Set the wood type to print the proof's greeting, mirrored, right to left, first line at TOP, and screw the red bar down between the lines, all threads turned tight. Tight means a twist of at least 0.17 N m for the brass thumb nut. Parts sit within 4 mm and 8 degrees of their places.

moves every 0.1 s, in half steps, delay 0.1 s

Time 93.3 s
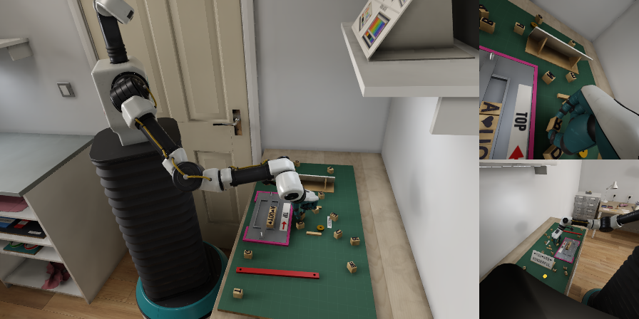C532 R537685452500600500564500577008t515531624i515565625m507543564r491541557l478541552e444631444

R468464500500478500500
R440478502500460500500m500501499r500501499
R410488500500440500500
R386492499500422500500
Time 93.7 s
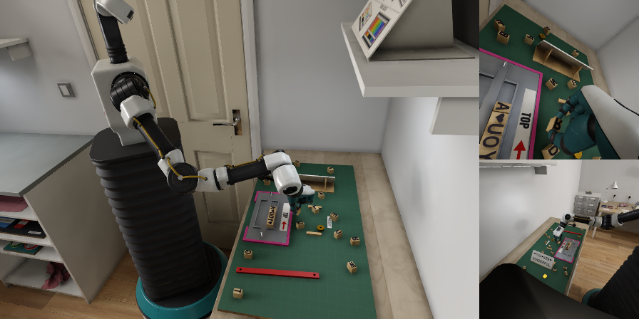C532 R531679452500600499554500584009t515531624i515565625m507545563r490542556l478542551e441629438

R370496498500410502500
R364496498500406502500
R362496499500404502500
R362496499500404502500
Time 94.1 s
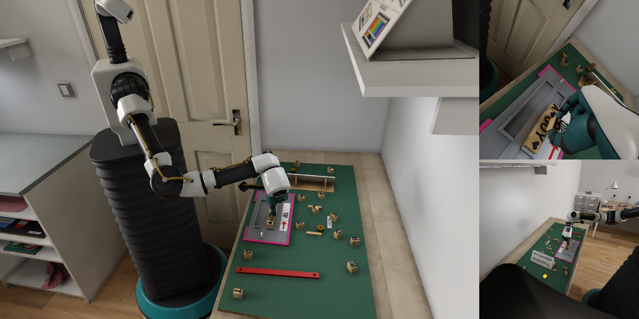C532 R508679451501600499502501600009t515531624i515565625m507545562r490543556l478542551e432624427

R360498499500404502500
R366498498500406504500
R380496499500416504500
R402496500500430502500
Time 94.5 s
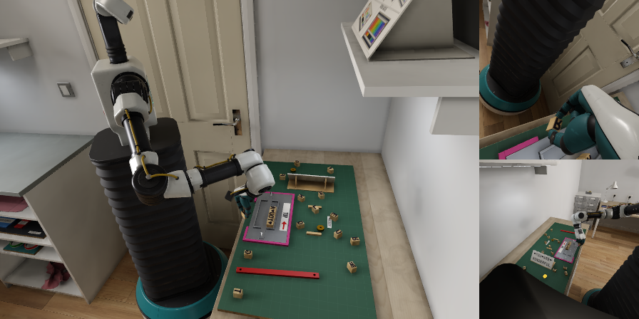C532 R482679450501600499443501582009t515531624i515565625m507545562r490543556l478542551e423617417

R430496500500452502500
R458498501500470502500
R480498501
hold
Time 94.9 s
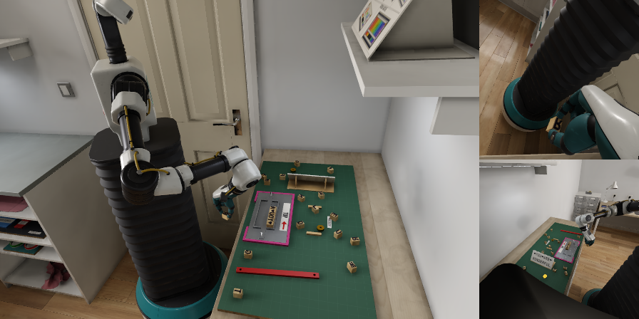C532 R468678450501600500418501557009t515531624i515565625m507545562r490543556l478542551e418611413

hold
hold
hold
hold
R502498504
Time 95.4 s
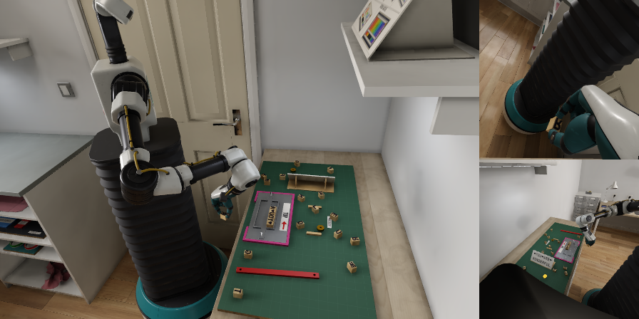C532 R467678450500600500417500555009t515531624i515565625m507545562r490543556l478542551e418611413

hold
hold
hold
B501499503
R500498502 B504493513
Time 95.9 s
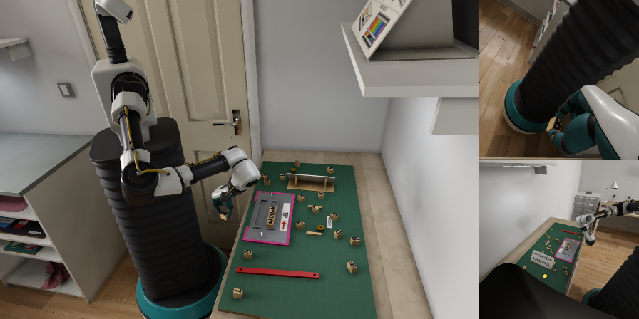C532 R467679450500600500417500555009t515531624i515565625m507545562r490543556l478542551e418612413

B509485530
B514477547
B518471559
B521467567
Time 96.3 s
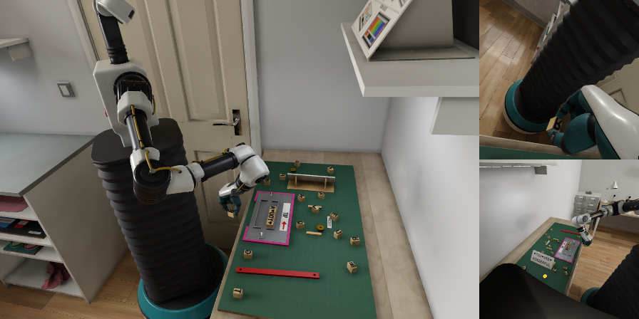C532 R476678453501600500413501549009t515531624i515565625m507545562r490543556l478542551e431612412

B521466568
B520468565
B517473555
B513480542
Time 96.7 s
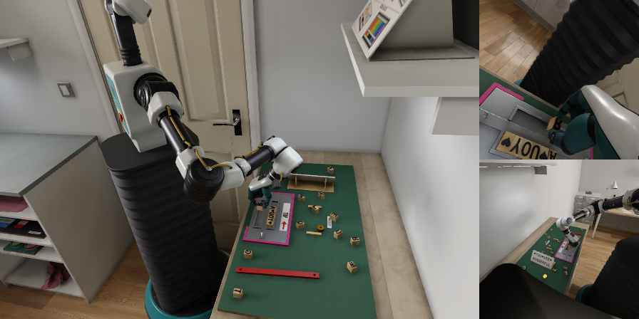C532 R503679461500600500405500531009t515531624i515565625m507545562r490543556l478542551e465612413

B507488524
hold
hold
hold
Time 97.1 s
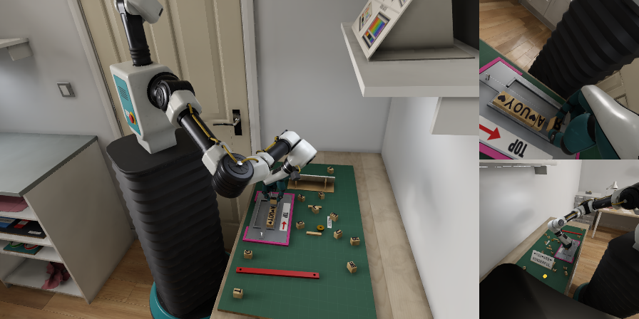C532 R513679467500600500403500523009t515531624i515565625m507545562r490543556l478542551e479612415

hold
hold
hold
hold
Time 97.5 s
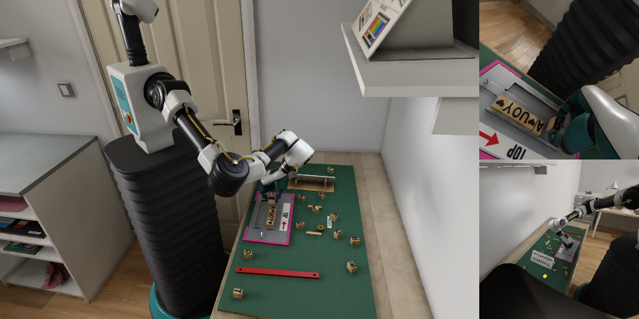C532 R512678467500600500403500523009t515531624i515565625m507545562r490543556l478542551e479612415

hold
hold
R500508500
R502520498
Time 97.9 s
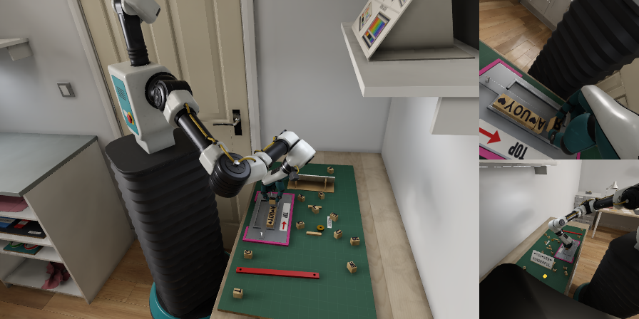C532 R512679467500600500403500523009t515531624i515565625m507545562r490543556l478542551e479612415

R502528498500498500500
R500526500
R498518502
R498508502
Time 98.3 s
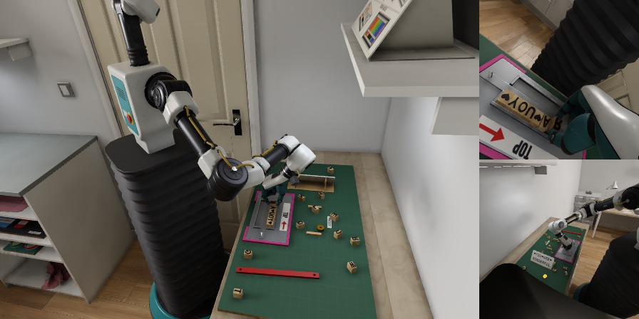C532 R513683466500600500403500522009t515531624i515565625m507545562r490543556l478542551e477618418

R502502500
R506500500
R506500500
R502502500
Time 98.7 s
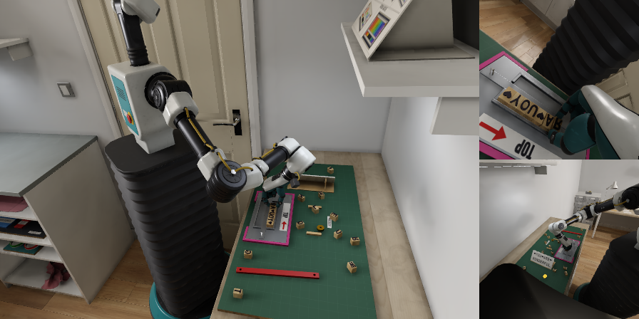C532 R513685466500600500403500522009t515531624i515565625m507545562r490543556l478542551e476620419

R498502498
hold
hold
hold
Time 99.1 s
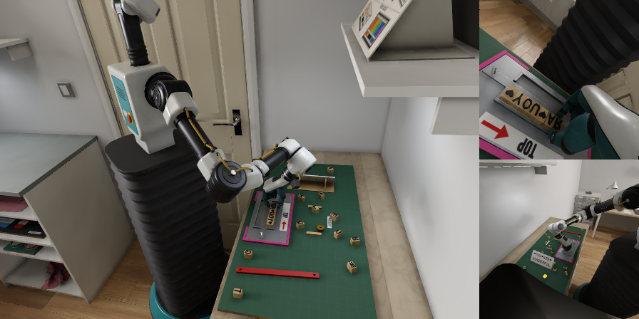C532 R513686465500600500403500522009t515531624i515565625m507545562r490543556l478542551e476621419

Rt500508498i501492498
Rt500503499i500497499
Rt500499500i500501500
Rt500497500i500503500
Rt500497500i500503500
hold
Rt500497500i500500501m500499503r500499502l500499502
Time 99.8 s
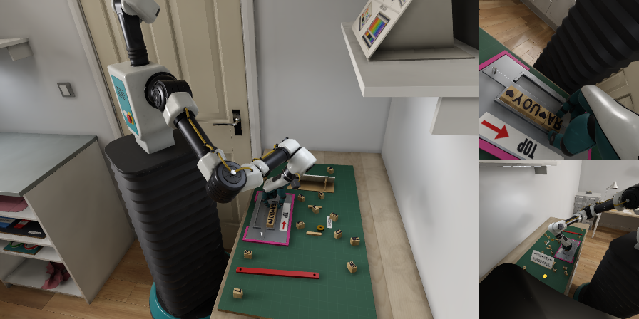C532 R513686465500600500403500522013t515528624i515568625m507545562r490543556l478542551e476621419

R498490500t500497500m500498507r500499504l501498503
R498480500i500500501m500499508r500497505l501498506
R502470500500502500500i500501500m500498505r500499506l500499503
R510468499502504500500m500499504r500500504
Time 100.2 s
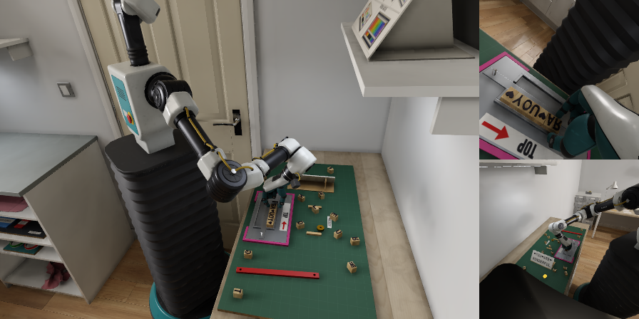C532 R513684465500600500403500522016t515525624i515569626m507543568r490541560l479540554e476619418

R535472490508512498500m500500502r500501503l500500502
R565480478512522497500m499500502r500500502
R600490466518534493500m499501502r500500502
R624496458521542491500l500500502
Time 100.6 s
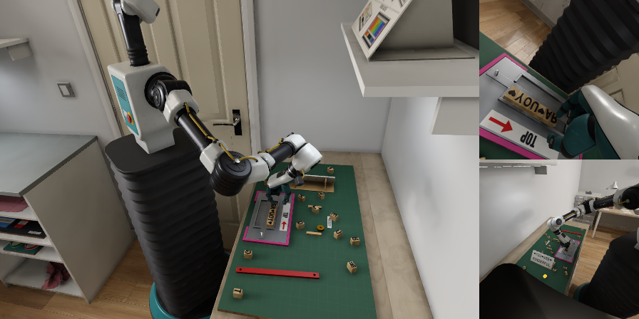C532 R519680463501600504404500530016t515525624i515570626m507543572r490541564l478540557e481610415

R635498452523546487500r500500501
R635498454523548485500m500501501
R626498456521544485500l501499501
R612498463517540485500
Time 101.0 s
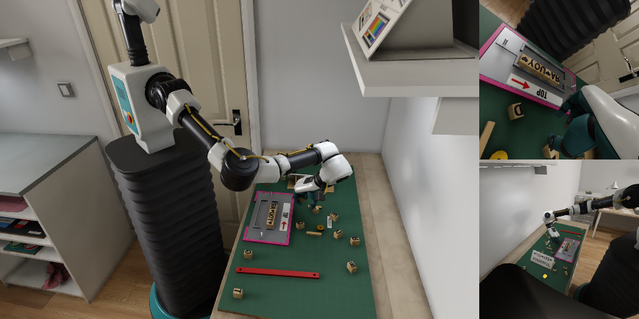C532 R545679455511598517417500556017t515525624i515570626m506543573r490541566l478540559e487612421

R588498471513532487500
R563498480507524490500
R533498490504514492500
hold
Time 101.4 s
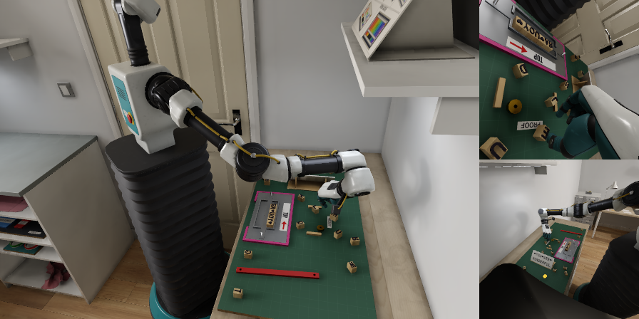C532 R564679449523594523432499573017t515525624i515570626m506544574r490541566l479539560e496614433

R500496500
hold
hold
hold
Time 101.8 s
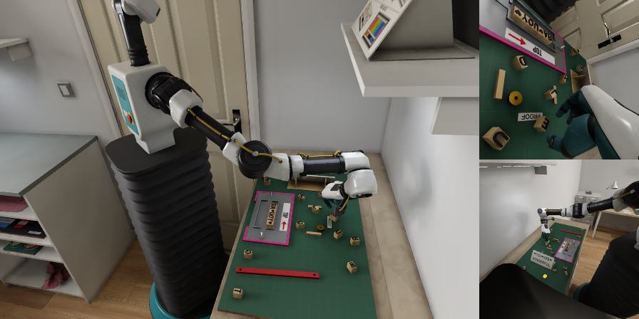C532 R566680448526594523434500575017t515525624i515570626m506544574r490541566l479539560e497613435

hold
R494494502
R490494503
hold
R492494502
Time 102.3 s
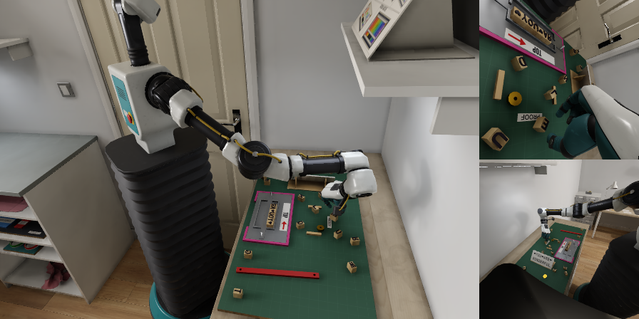C532 R566679449526594523434500575017t515525624i515570626m506544574r490541566l479539560e496613434

R496494504500500500500
hold
hold
R496502502
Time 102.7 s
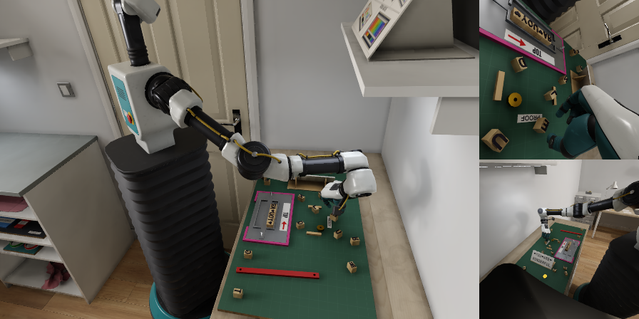C532 R566679449526594523434500575017t515525624i515570626m506544574r490541566l479539560e496613433

R496510504500498500500
R496520506
R496524506
R496528504498498500500
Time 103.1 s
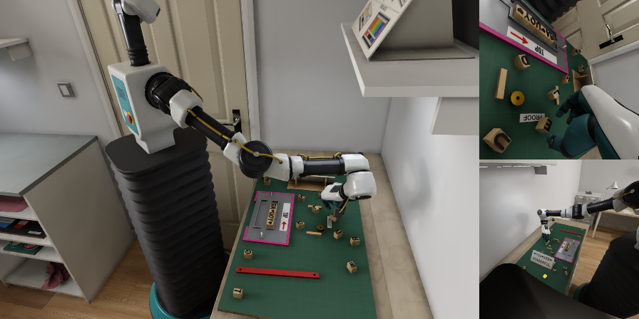C532 R566682449525594523433500574017t515525624i515570626m506544574r490541566l479539560e497614436

R496526502
R494518502
R494506502
hold
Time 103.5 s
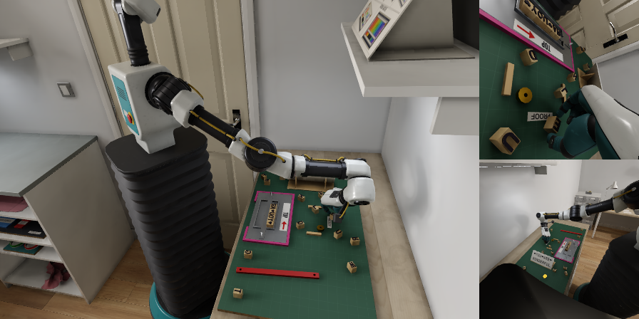C532 R566688449525594523432500574017t515525624i515570626m506544574r490541566l479539560e501615443

hold
hold
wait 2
R492494502
hold
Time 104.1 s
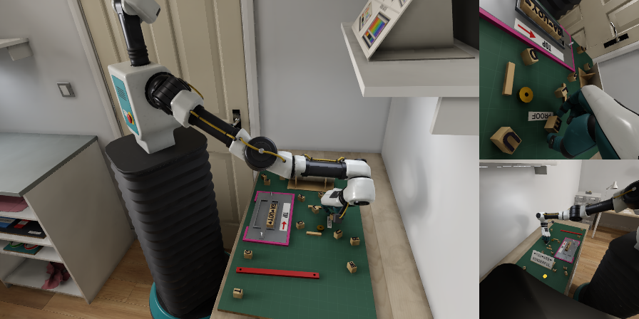C532 R566688449525594523432500574017t515525624i515570626m506544574r490541566l479539560e502614444

hold
R492492502
hold
hold
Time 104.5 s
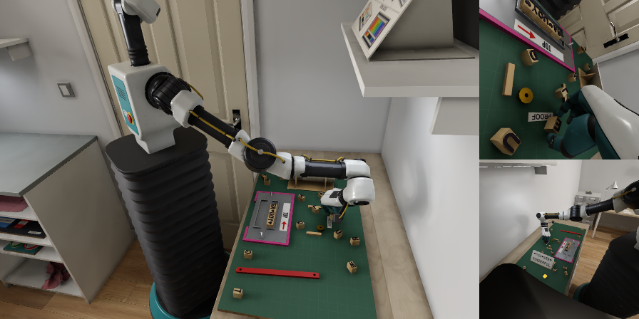C532 R566688449525594523432500574017t515525624i515570626m506544574r490541566l479539560e501615443

Rt500504501i500494500
hold
Rt500505500i500493500
Ri500496499
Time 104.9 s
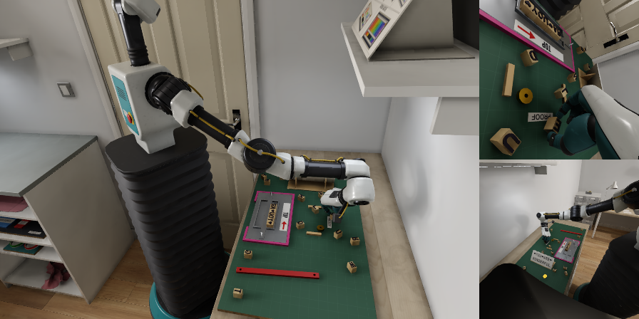C532 R566688449525594523432500574012t515528625i515566626m506544574r490541566l479539560e500615442

Rt501507498i501492498m500500499r500500499l500501498
Rt501511497i502489497m500500497r500500497l501500497
Rt501512497i502488497l501500497
Rm500500497r500500497l501500497
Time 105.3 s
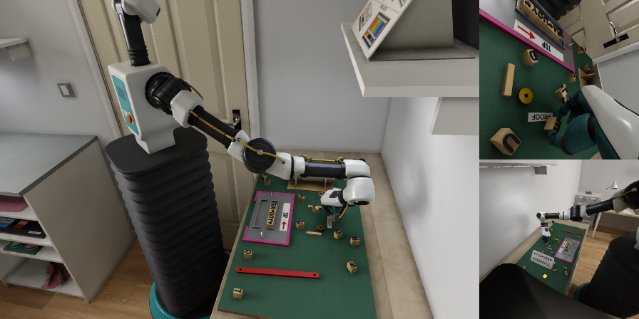C532 R566688449525594523432500574009t515529624i516564626m506544572r490541564l479539558e500615442

Rt501512497m500500497r500500497
Rt501511497i501490497m500500497r500500497l500500498
Rt501510497i501491497m500500497r500500497l500500498
Rt501509498i501492498m500500497r500500497l500500498
R494492502t501508498m500500497l500501498
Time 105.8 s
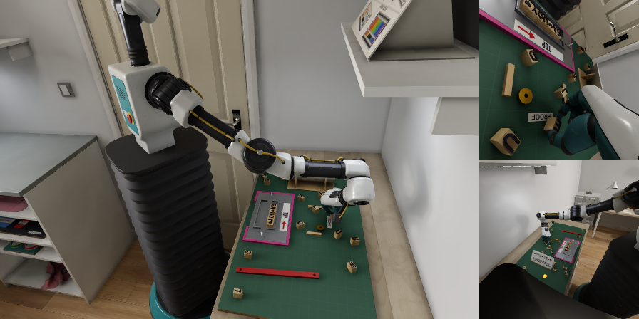C532 R566688449525594523432500574009t515529624i515563626m506544568r490540560l479539554e500615442

R494480502t500510497i501490497m500500497r500501498l500501498
R494466502i501490497m500500497
R492454502500502500500t500509498m500501498r499501498l500501499
R494450504500506500500t501510498m500501498r499501499l500501499
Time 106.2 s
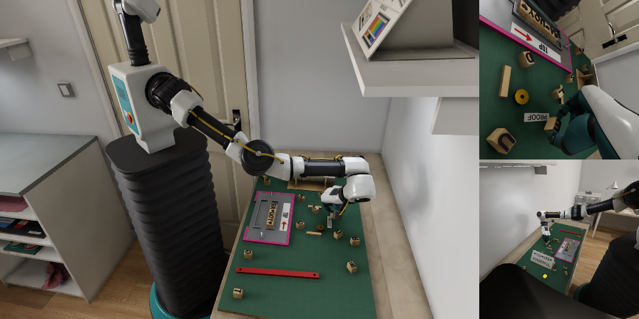C532 R566684449525594523432500574010t515529624i515563626m506544564r491541558l479540552e499615439

R499454512502518500500t502511498i502489497
R505460524502530498500t502511497i502490497r500501499l500501499
R518462539502548498500t501510497r500501499
R531464552500562500500i501491497
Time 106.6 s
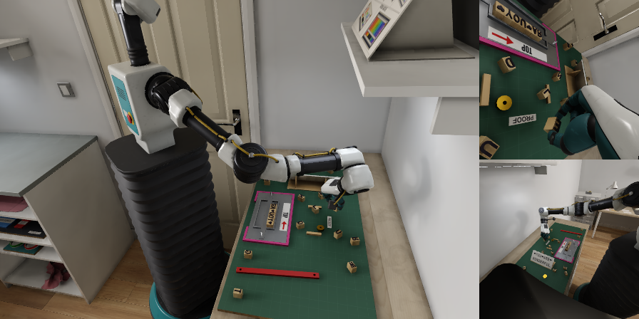C532 R567677452528594519443500582010t515529624i516563626m506545562r490542556l478542551e493612429

R538472562500576500500
R538480566502584500500t501511497i501489497r500501500
R528488562502582498500t501512497
R520492557502576498500i502488497
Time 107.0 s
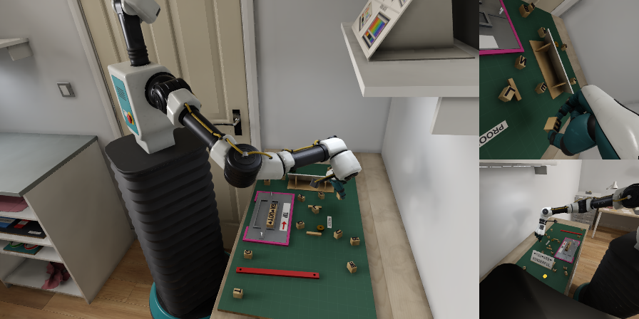C532 R574672462533594503490501599010t515529624i515563625m506545562r490543556l478542551e488609421

R511496549502570498500
R501496542502566498500
R488496535500562498500
R480496531500562498500t501510498i502489497
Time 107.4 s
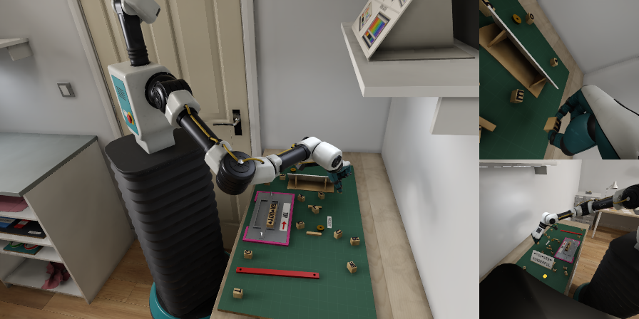C532 R575672470531594488535500594010t515530624i515563626m506545562r490543556l478542551e483613419

R464496528500564498500
R443498524500568498500
R427496519500570498500i501490497
R399496512500580498500t501509498i501491497
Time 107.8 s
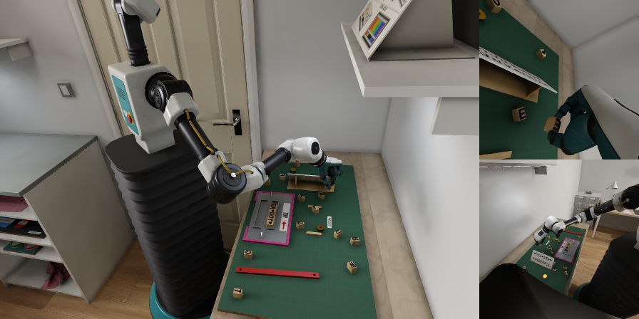C532 R567672475524594476570500571010t515529624i516563626m506545562r490543556l478542551e475624422

R368496506500592500500t501508498
R342500498500596500500i501492498m500500501
R333504492498592500500t501510497i501491497
R343516488498576502500t501511497i501489497
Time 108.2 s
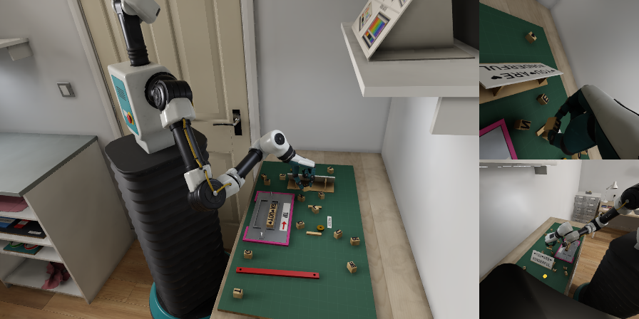C532 R541672475508594468598499521010t515529625i516564625m506545563r490543556l478542551e458641431

R361526487498562502500
R397528488498544502500t501511497
R431524492498528502500i502488497
R466514496498514502500
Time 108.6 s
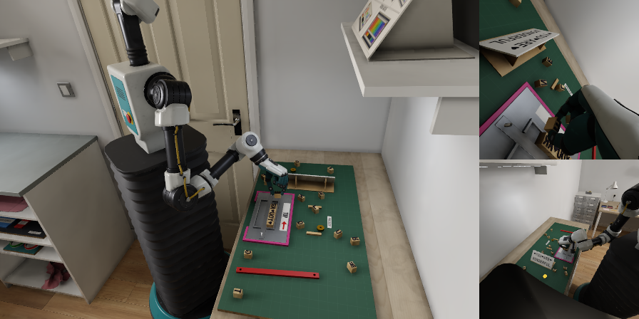C532 R516676472495594467598499482010t515529624i515564625m506545563r490543556l478542551e433652448

Rm500500499
R498500502
hold
Rt500510498i501490497
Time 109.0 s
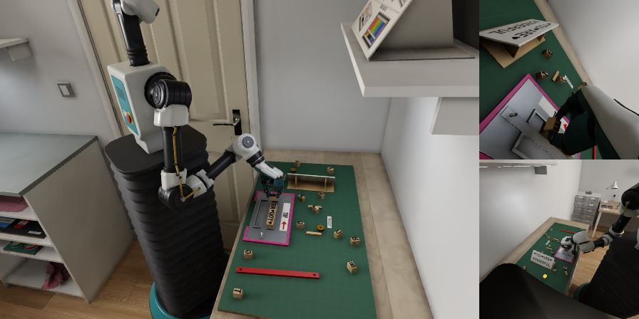C532 R513678471493594467598499479010t515529624i516563626m506545562r490543556l478542551e428653450

hold
R500498504t501509498
Ri501491498
Rt501508498i501492498m500500501
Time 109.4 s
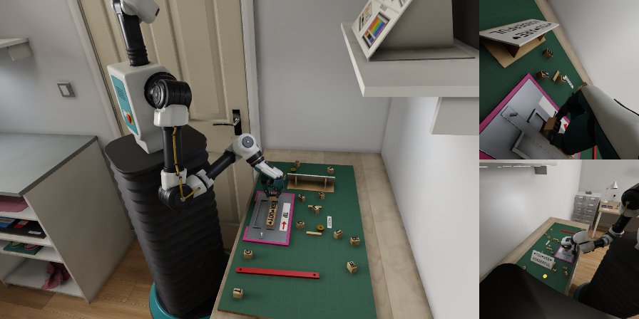C532 R513678471493594467598499479010t515529625i515563625m506545562r490543556l478542551e428653450

R502500504l500500501
R506502504t500507498i501493498m500500502r500500501
Rt500506498r500499501l501499501
Ri501494498m500500502r500499502l501499501
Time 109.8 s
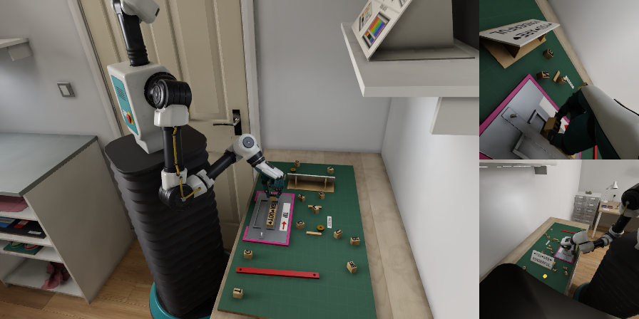C532 R514678472493594467598500479010t515529624i515564626m506545563r490543557l478542551e428653451

Rt501508498i501492498l501499501
Rt501511498i501490497r499500500
Rt501512497i502488496m500500499r500501499l500501499
R498504502r500501498
R498516500498500502500
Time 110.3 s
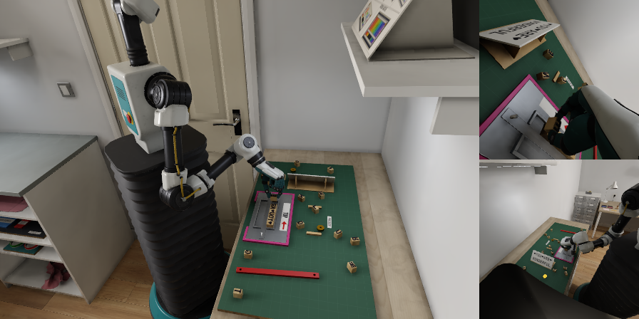C532 R514678472493594467598499479010t515529624i515563625m507545565r490542558l478541552e429653450

R498526498m500500499
R498530498
R498524500
R498516502
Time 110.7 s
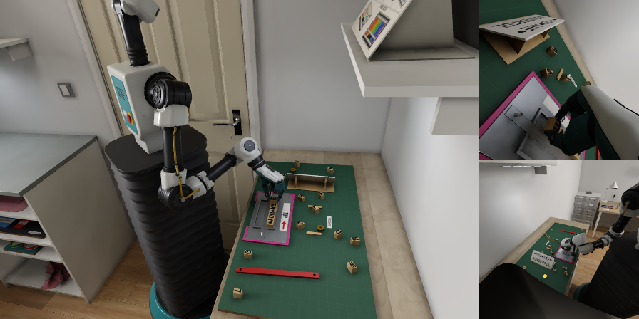C532 R514683471492594466598500479010t515529624i515563625m507545563r490543556l478542551e427652450

R502506502
R504502502
R506500500
R504502500
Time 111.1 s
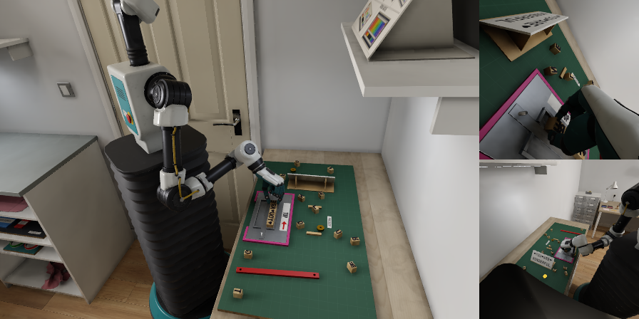C532 R514685471492594466598500479010t515529624i515563625m507545563r490543556l478542551e427652450

R502502500
R500502500
R498500500
hold
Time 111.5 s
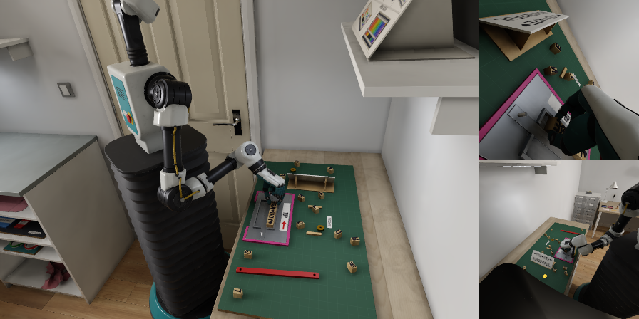C532 R514686470492594466598500479010t515529624i515563625m507545563r490543556l478542551e427652449

hold
R500498502
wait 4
R500498500
hold
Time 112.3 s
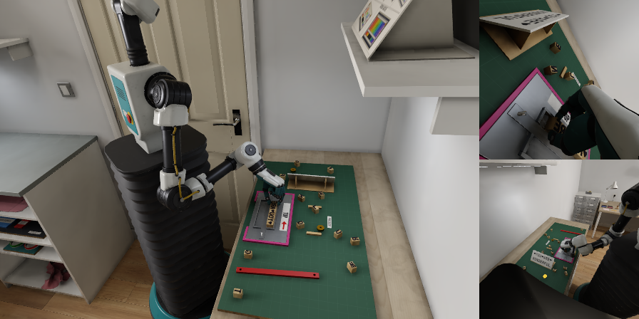C532 R514686470492594466598500479010t515529624i515563625m507545563r490543556l478542551e427652449

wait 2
Rt501507499i501494499
Rt500501500i500499500
Rt500498500i500502500
R500498502t500496500i500504500
Rt500496500
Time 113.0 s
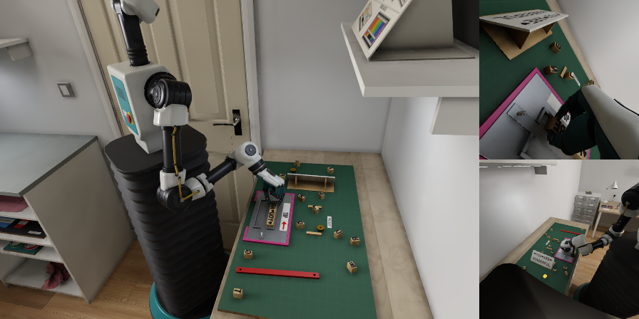C532 R514686470492594466598500479012t516528625i515565625m507545563r490543556l478542551e427652448

Rm500500501r500500501
Ri500502500m500499505r500498504l500500503
Rm500498507r500499504l501498505
R500492504m500499507r500497504l500499503
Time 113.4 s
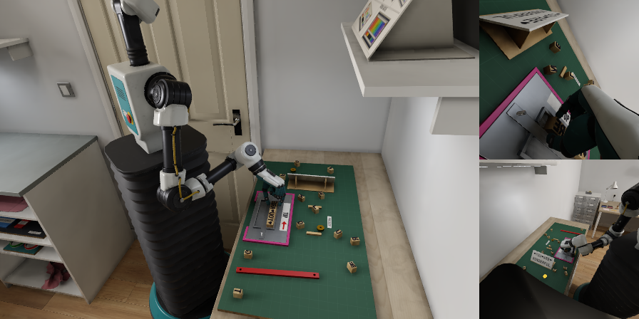C532 R514686470492594466598500479017t515524625i515568625m507544565r490542558l478542552e427652448

R500486504m500500503r500498504l501498505
R500476504m500500502
R502468504m500500502
R509460509500492500500r500500502l500500502
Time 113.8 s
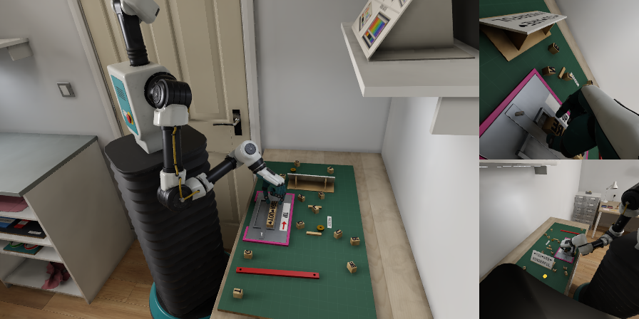C532 R514684470493594466598500479017t515524625i515569625m507543571r490540563l479539558e428652448

R519452519500480500500m500500502
R536442532500464500500m500501502
R555432547500448500500r500501501
R572438562500432500500
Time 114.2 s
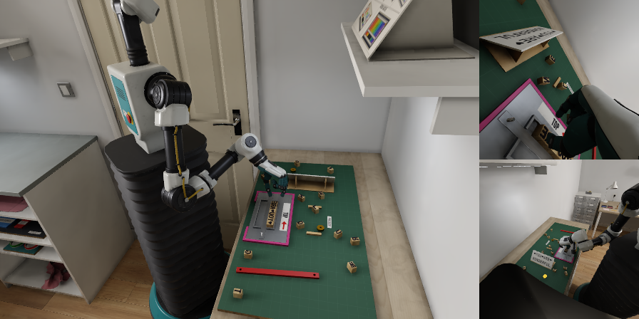C532 R518676473497594466600500491017t515524625i515569625m507543573r490539565l479539560e432652447

R585458573500416500500
R593480580500406500500
R597492582500402500500
R599498580500404500500
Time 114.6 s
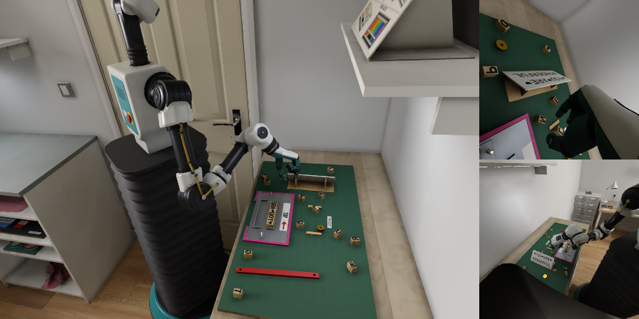C532 R534667485514594468591501541017t515524625i515569625m507544574r490540566l479539560e449649442

R601498580502402500500
R599500580502404500500
R597500576502406500500
R593500570502412500500
